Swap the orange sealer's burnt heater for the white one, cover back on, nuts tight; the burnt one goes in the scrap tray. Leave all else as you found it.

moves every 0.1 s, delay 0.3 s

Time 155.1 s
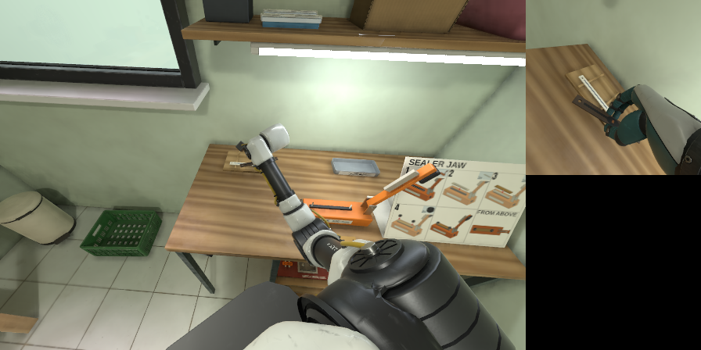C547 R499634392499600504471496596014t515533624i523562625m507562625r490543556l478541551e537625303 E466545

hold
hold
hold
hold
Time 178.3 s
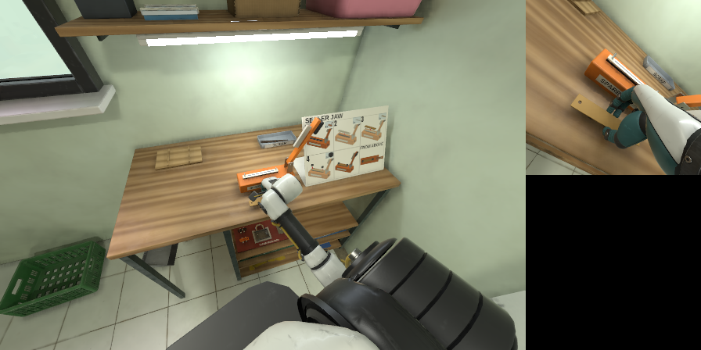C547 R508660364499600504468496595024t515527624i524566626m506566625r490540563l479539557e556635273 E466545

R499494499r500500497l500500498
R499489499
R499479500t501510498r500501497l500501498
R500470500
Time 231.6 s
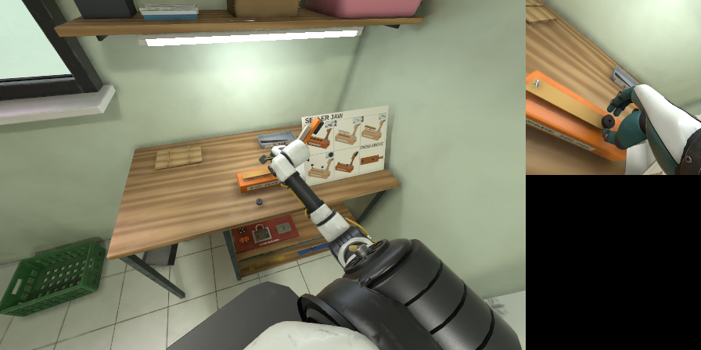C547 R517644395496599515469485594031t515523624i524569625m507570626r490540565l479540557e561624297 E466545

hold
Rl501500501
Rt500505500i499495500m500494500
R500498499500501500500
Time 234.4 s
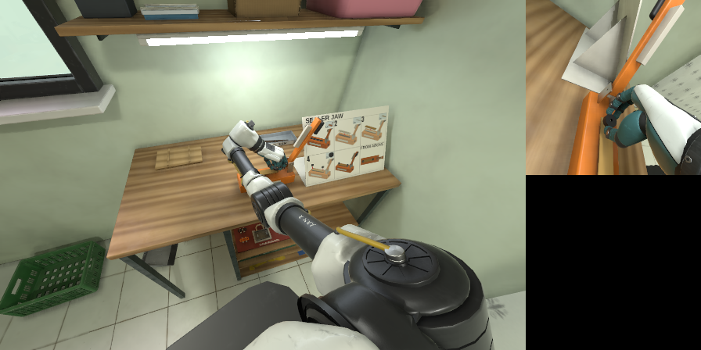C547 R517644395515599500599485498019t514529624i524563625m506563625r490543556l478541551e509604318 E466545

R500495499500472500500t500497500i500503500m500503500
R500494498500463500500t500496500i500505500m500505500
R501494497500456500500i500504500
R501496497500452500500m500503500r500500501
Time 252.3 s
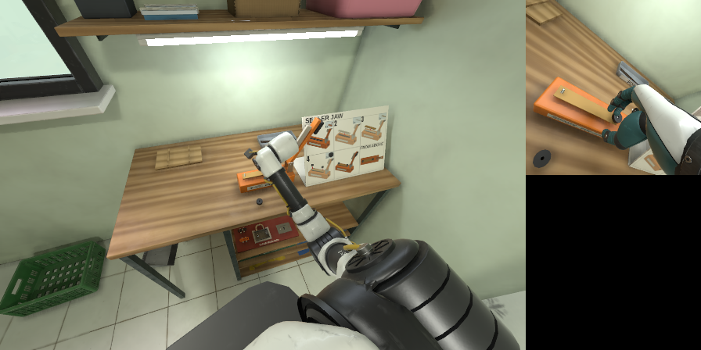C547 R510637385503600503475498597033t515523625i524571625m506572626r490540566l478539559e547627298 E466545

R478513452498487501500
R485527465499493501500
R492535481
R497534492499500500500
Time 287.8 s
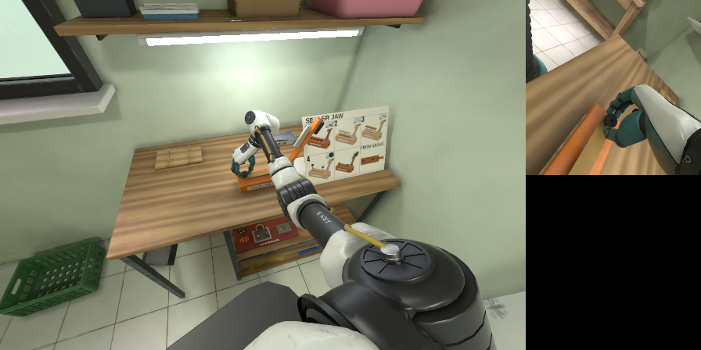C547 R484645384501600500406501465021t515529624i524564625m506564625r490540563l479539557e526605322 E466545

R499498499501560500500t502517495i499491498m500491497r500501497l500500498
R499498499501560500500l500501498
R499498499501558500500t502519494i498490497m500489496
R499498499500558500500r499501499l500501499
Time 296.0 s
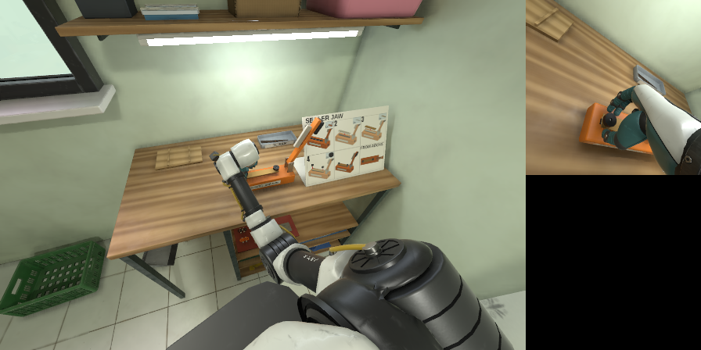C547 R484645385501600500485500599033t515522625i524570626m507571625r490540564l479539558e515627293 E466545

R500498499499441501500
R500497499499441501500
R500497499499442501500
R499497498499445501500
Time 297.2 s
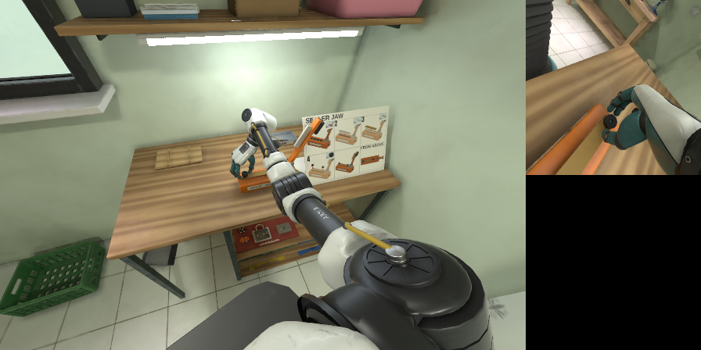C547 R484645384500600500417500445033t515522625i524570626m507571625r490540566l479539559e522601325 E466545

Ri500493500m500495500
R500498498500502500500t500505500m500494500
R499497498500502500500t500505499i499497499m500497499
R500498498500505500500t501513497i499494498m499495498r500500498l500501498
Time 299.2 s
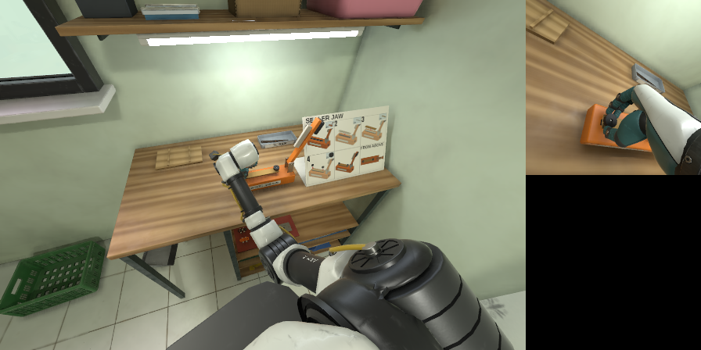C547 R484645385499600500501500600020t515529624i524564626m507565625r490541557l478541551e515627293 E466545

R500499499500525499500
R500499499500537499500t501506499
R499498498500528499500l500500501
Rr499500501
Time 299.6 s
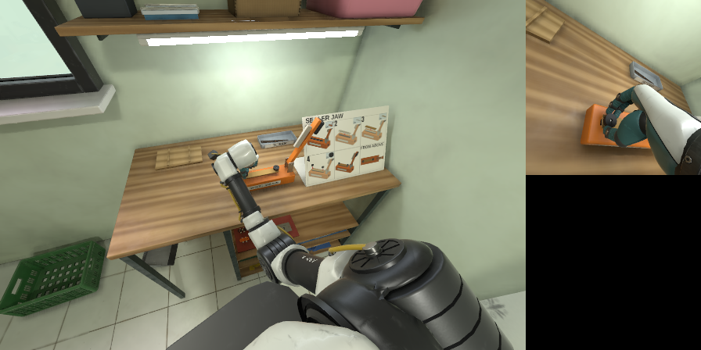C547 R484645385499600500507500600020t515529624i524564626m507565625r490542557l478541552e514627293 E466545

Rm499497499
Rt501505499i499496499r500500501
R500498498500506500500
R500499499499526500500
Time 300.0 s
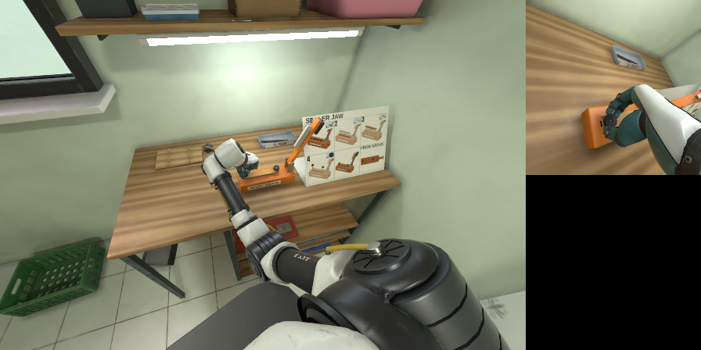C547 R484645385500600500538500592020t515529625i524564626m507565625r490542558l478541553e507624293 E466545

R500499499499538500500
R500498498500527499500m500499500l501499501
Ri499497499r500500501
R501498498500502500500t502505499m500498499l501499501
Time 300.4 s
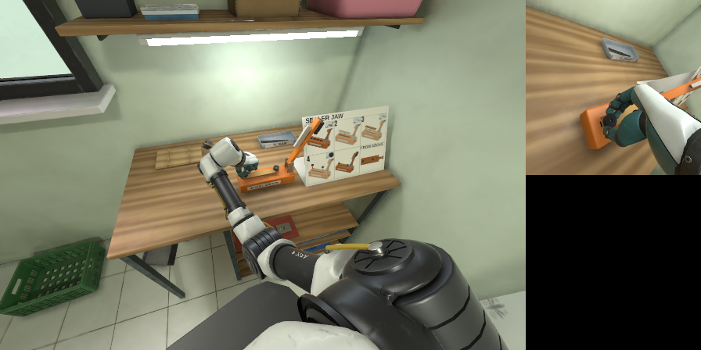C547 R484645385500600500558500582020t515528625i524564626m506564625r490542558l478541553e504622295 E466545

Rr500500501l500500501
Ri499496499
R500498499500506500500t502508498i498494498m500497499
R500499499500525500500t502510497i498493498m500496499r500500498l500501498
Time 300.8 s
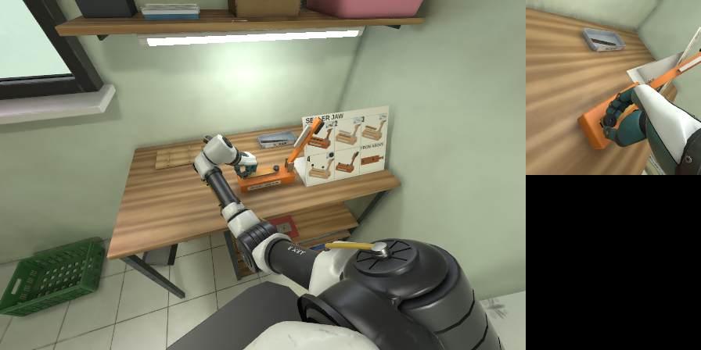C547 R484645385500600500570500571021t514528625i525564626m506565625r490542559l479540554e501619297 E466545

R499498499500537500500t502511497
R499498499500527499500t503513497i499493498r500501497
Rt504511497l500501498
Rt504510498
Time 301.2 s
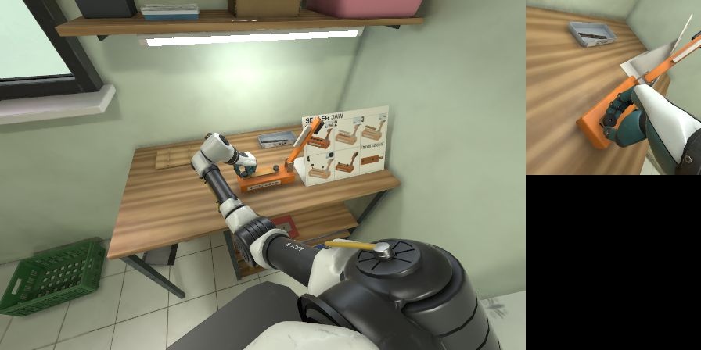C547 R484645385500600500584500554020t514529624i524564625m506563625r490542559l478541553e499616300 E466545

R501498498t504511497r499501499
R501498498500500501500t503507498i499496499m500497499
Rt500502500i500499500m500499500r500500501
R500497499500500501500t500499500i500502500m500502500r501499501l500500501
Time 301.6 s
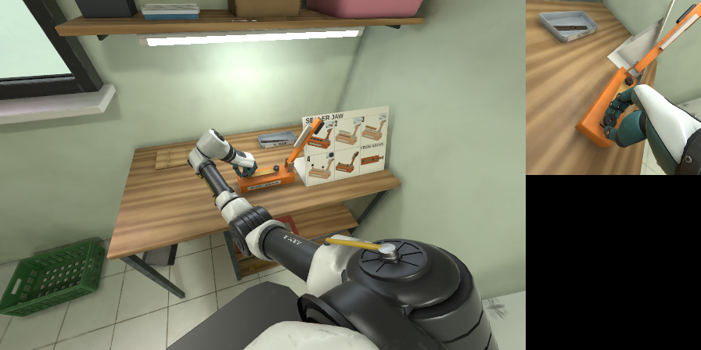C547 R484645385501600500592500540019t513529624i524563625m506564625r490543557l478542551e496611304 E466545

Rt500497500i500504500m500504500
Rt500494500i500507500m500507500l500499501
R500498499t501494500i499507500m500506500r500498503l500499501
Rt501496500i499504500r500497504l501499503
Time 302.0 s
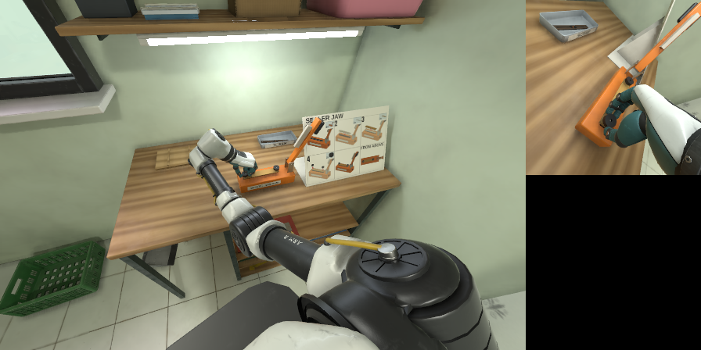C547 R484645385499600500592501540022t513527624i525565626m506565625r490542557l478542551e497612304 E466545

Rt501499500r499499506l501497504
Rt501499500i500501500m500502500l501498505
R500494498t501487500i500513500m500513500r500501503
R500488498t501483500i500518500m500518500r500500502l500501503
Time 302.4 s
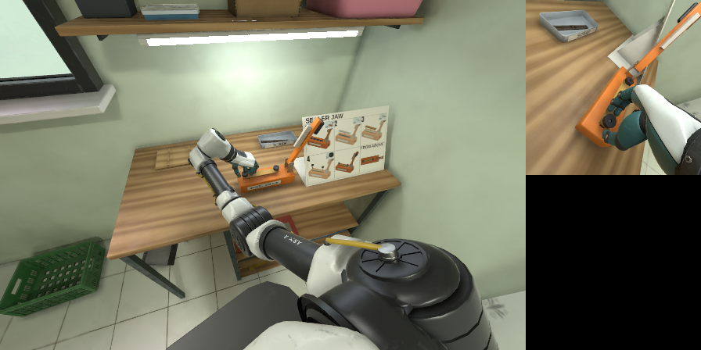C547 R484645385499600500592501540034t514522624i524571626m506571625r491540560l478541554e497612304 E466545

R500478498500499501500r500500502l500500502
R500469497500498501500
R502469493501489503500t500497500
R505474488503478506500
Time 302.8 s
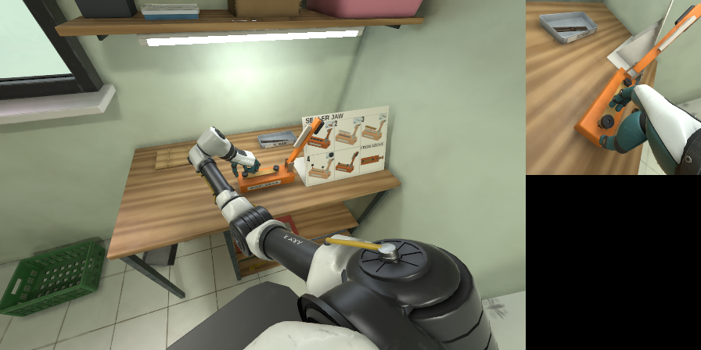C547 R484642385499600500592501540061t515509625i524586626m506585625r490540565l478539558e496611304 E466545

R507480484504471507500
R508479483506467506500
R508477481510462504500
R508475479515459502500
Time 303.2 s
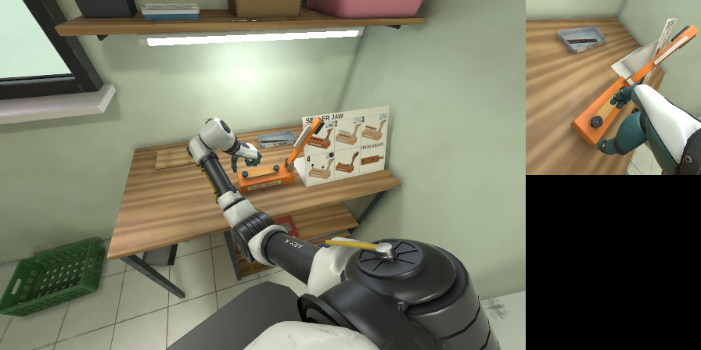C547 R486631382493600501581505558070t515504624i524589626m506589625r490540566l478539559e498614301 E466545

R508474476520458499500
R509473475525458495500
R509473474529460492500
R509474475531464491500
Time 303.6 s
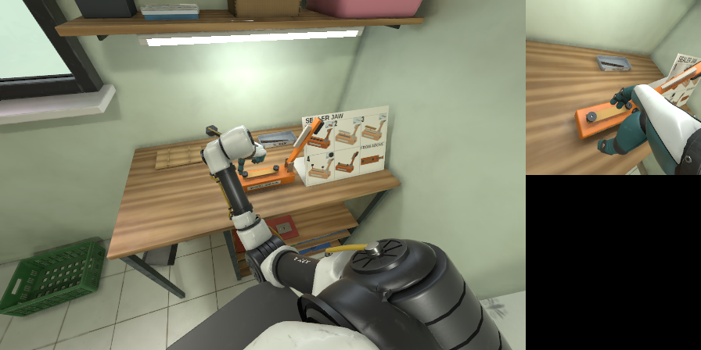C547 R488622375485598511540496592070t515504624i524589626m506589625r490540566l478539559e506625291 E466545

R508478477531469491500
R505483483525477493500
R502491490514488496500
R500496497505496499500
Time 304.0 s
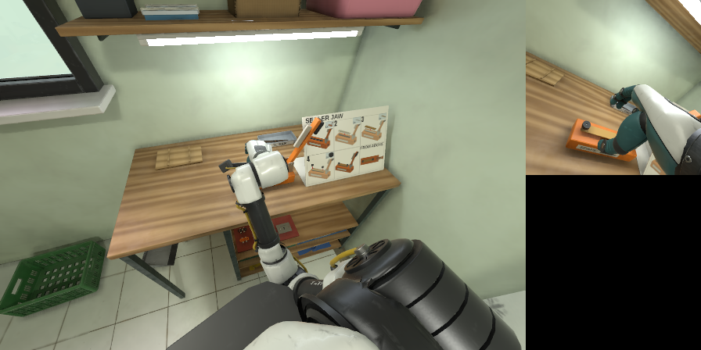C547 R492612367482589541485456589070t515504624i524589626m506589625r490540566l478539559e521635276 E466545

R498499500
hold
hold
hold
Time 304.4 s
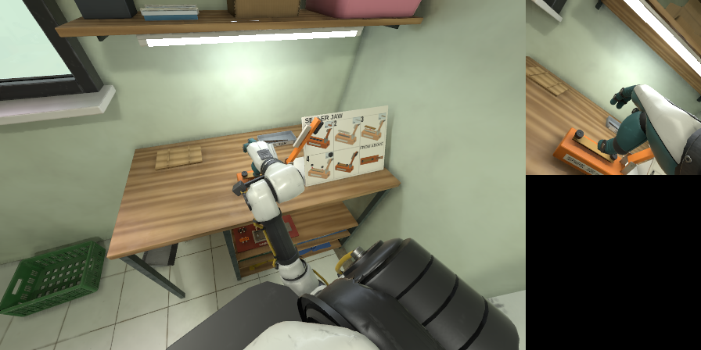C547 R493608364479582554470442576070t515504624i524589626m506589625r490540566l478539559e534638268 E466545

R499500500
hold
hold
hold
hold
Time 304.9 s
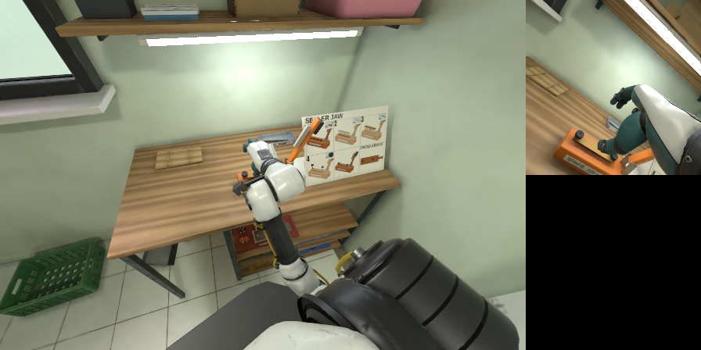C547 R493609364479582553470442576070t515504624i524589626m506589625r490540566l478539559e534638268 E466545

hold
hold
hold
hold
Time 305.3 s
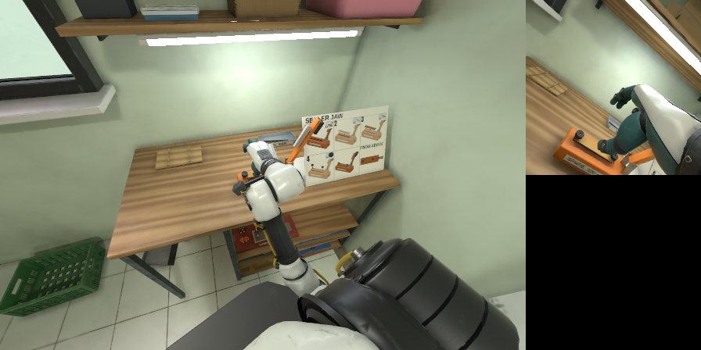C547 R493609364479582553470443576070t515504624i524589626m506589625r490540566l478539559e534638268 E466545

hold
hold
hold
hold
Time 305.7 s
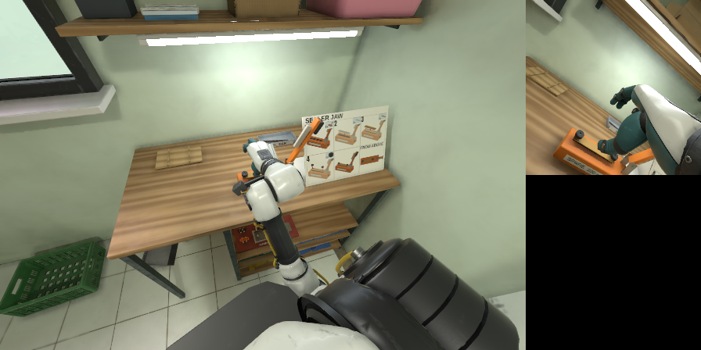C547 R493609364479582553470443576070t515504624i524589626m506589625r490540566l478539559e534638268 E466545

done
